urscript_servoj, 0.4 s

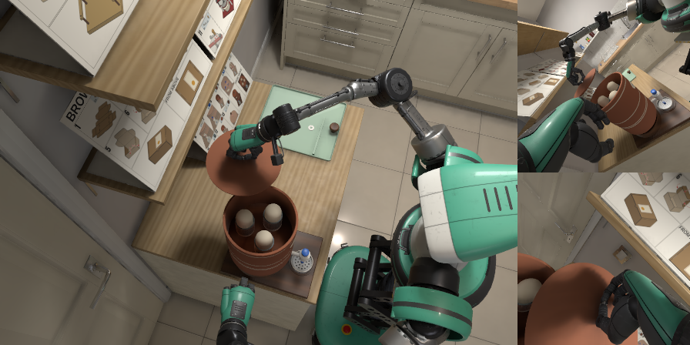R joints 128 28 -104 77 96 -66 36, 601 -71 417, 6 1 -100, 97 25 6, 0, tips 17 36 107, 19 53 109, 7 45 63, -10 43 56, -22 42 51. L joints 70 56 -26 81 114 -100 -60, 486 298 388, 19 -25 -95, -4 97 -26, 24, tips 15 -27 124, 23 -67 125, 6 -66 125, -10 -40 66, -22 -40 59. Torso joints 312. Base. Camera 382 484 1556, 13 -42 -90, -96 -29 0
servoj([2.2303, 0.4913, -1.8233, 1.3504, 1.6681, -1.1440, 0.6334]) # right
rq_move(255) # right
set_thumb([0.017, 0.036, 0.107]) # right
set_index([0.019, 0.053, 0.109]) # right
set_middle([0.007, 0.045, 0.063]) # right
set_ring([-0.010, 0.043, 0.056]) # right
set_little([-0.022, 0.042, 0.051]) # right
servoj([1.2256, 0.9813, -0.4526, 1.4062, 1.9922, -1.7443, -1.0427]) # left
rq_move(191) # left
set_thumb([0.015, -0.027, 0.124]) # left
set_index([0.023, -0.067, 0.125]) # left
set_middle([0.006, -0.066, 0.125]) # left
set_ring([-0.010, -0.040, 0.066]) # left
set_little([-0.022, -0.040, 0.059]) # left
set_torso([0.312])
set_base([0.000, 0.000, 0.0000])

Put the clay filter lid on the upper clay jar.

servoj([2.2336, 0.3392, -1.8220, 1.3633, 1.6364, -1.1415, 0.8093]) # right
set_thumb([0.020, 0.054, 0.096]) # right
set_index([0.023, 0.036, 0.095]) # right
set_middle([0.007, 0.045, 0.062]) # right
set_ring([-0.011, 0.042, 0.056]) # right
set_little([-0.021, 0.042, 0.051]) # right
servoj([1.2199, 0.9837, -0.4512, 1.4107, 1.9937, -1.7413, -1.0430]) # left
rq_move(192) # left
set_thumb([0.015, -0.028, 0.124]) # left
set_little([-0.021, -0.040, 0.059]) # left
set_torso([0.313])
set_base([0.000, 0.000, -0.0002])
